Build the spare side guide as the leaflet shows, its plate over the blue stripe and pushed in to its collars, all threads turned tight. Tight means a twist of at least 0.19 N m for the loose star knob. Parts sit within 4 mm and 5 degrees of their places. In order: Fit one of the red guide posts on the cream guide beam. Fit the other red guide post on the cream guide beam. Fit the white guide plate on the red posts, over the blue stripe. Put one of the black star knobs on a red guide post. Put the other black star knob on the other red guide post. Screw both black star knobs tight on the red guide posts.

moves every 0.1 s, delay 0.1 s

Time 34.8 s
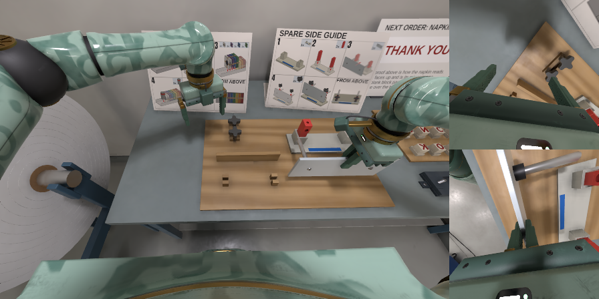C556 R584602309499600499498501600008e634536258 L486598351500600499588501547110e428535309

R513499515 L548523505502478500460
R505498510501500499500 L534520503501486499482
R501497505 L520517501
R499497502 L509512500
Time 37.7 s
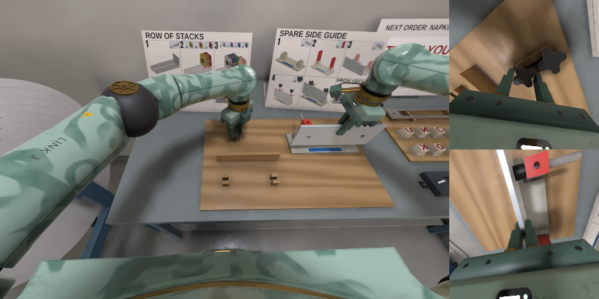C556 R592603340500600501498499600008e625535276 L509620355500600500569500572041e458549306

hold
hold
R500500501500500500524 L499490499
R500498501 L498480499
R500490500 L493477499
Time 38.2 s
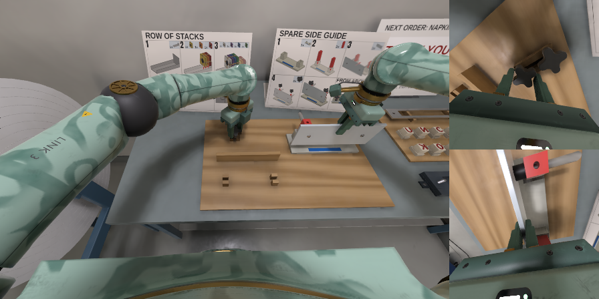C556 R592603340500600500498500600019e625535277 L509619355500600500569500572041e457549306

R499480499501500500500 L485477498
R494472501 L469476495
R486469504500499500500 L453474493
R470477509500493500500 L443474492499499500500
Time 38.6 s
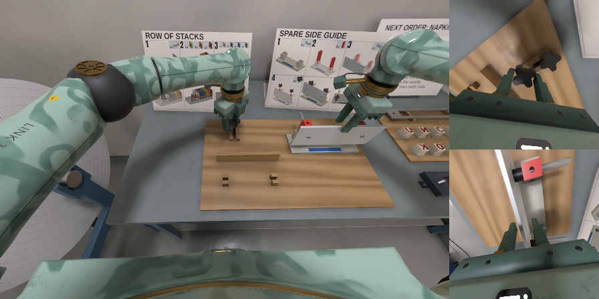C556 R591596341499600501499499600032e625532277 L501609354500600501569499572041e445542309

R456489513500487500500 L440475491
R447499517500484500500e471493534 L439475491
R443505519500483500530 L440474492
R441507518500484500500 L442475492
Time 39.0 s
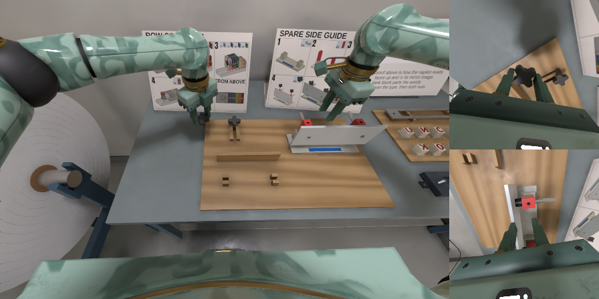C556 R574590346499600500482499598032e616529288 L477597350500600501569499573041e419533307

R440508518500484500500 L447477492
R441509518501484500500 L460483494
R441509519501484500500 L473488496
R441509519500484500500 L487494498
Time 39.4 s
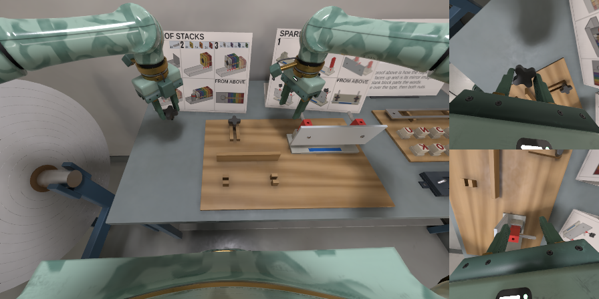C556 R548593355500600500459500591062e598531303 L455588347501600501569499572041e401528300

R441509519500484501500 L496498499
R443511518501483501500
R447515517501483500500
R458523513501488500500
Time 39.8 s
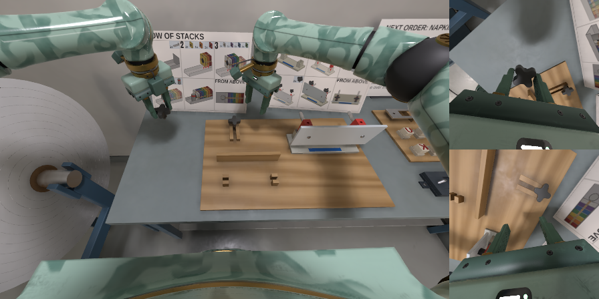C556 R523597363500600499437501578062e573536312 L451587347500600500569500572041e398527298

R470528509501493500500
R485526505
R495521503
R500514501
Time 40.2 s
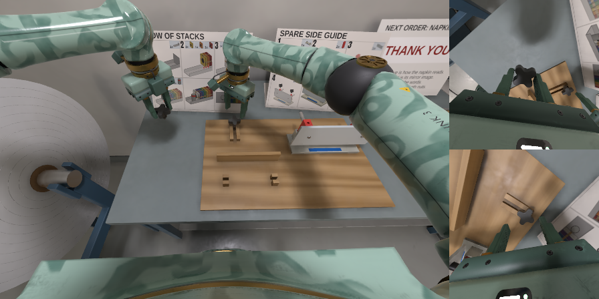C556 R509608367501600499428501569062e555544313 L451587347500600500569500572041e399527298

R500509500501500501500
hold
hold
hold
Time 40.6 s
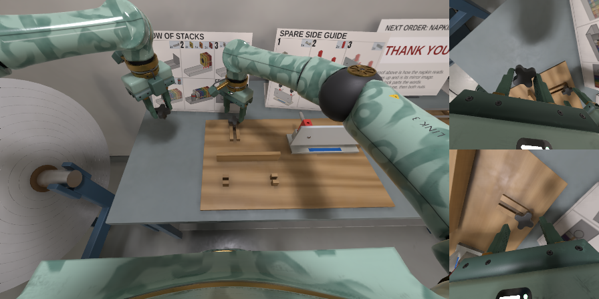C556 R508612368500600500428500569062e554547312 L451587347500600500569500572041e398527298

R501507500e498500500
R502515501
R502519502
R502519501
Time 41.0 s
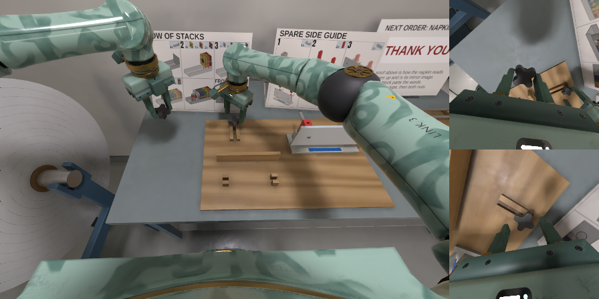C556 R509616368500600500428500569062e553548312 L451587347500600500569500572041e398527298

R501515500
R500509500500500500473
R500503500
hold
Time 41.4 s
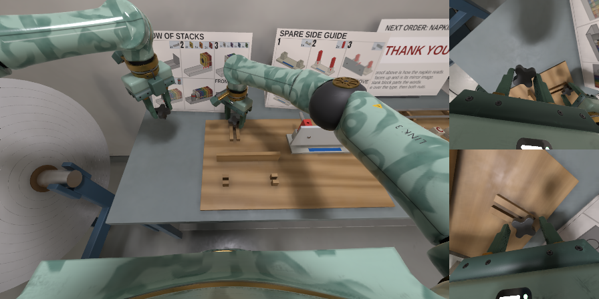C556 R509622369500600500428500569047e550552311 L451587347500600500569500572041e398527298

R500500499
R500498499
R500490499500500500491
R501481499
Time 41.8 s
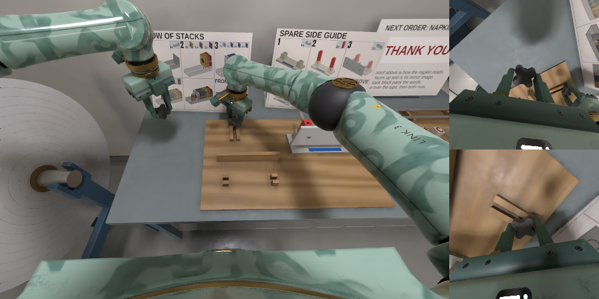C556 R509622369500600500428500569041e550552311 L451587347500600500569500572041e399527298

R505475497
R510474493500497500500 L502499500
R516475490500481500500 L510499500
R520477487500463500500e534487501 L520500500
